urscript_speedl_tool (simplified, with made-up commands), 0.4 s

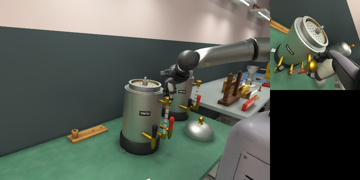R 160 236 683, 1 100 -1, -16 1 99, 25, tips 13 20 104, 20 58 105, 5 59 105, -8 34 51. Base. Camera 525, 2 29 96, 100 -7 0

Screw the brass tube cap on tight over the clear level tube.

speedl(in_tool([-0.001, 0.003, 0.000, -0.01, 0.00, 2.02]), a=5)
rq_move(221)
set_thumb([0.001, 0.003, -0.002])
set_index([0.000, 0.000, 0.000])
set_middle([0.000, 0.000, 0.000])
set_ring([0.000, 0.003, -0.007])
set_base([0.000, 0.000, 0.000])
